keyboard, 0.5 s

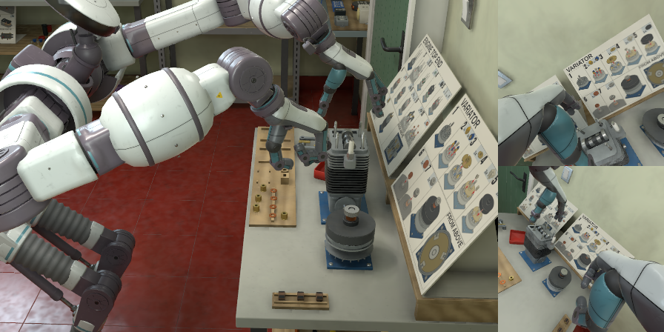R 91 610 1065, 0 100 0, 96 0 29, 8, tips 24 38 133, 26 79 135, 8 54 93. L 237 619 1360, 0 100 0, -100 0 -2, 117, tips 21 12 152, 30 -127 154, 5 -123 155. Base. Camera 896, -1 49 87, 100 1 0

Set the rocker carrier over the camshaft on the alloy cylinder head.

L> a1 r4 w9 e1 z2 thumb 0 -1 1 index 0 2 1
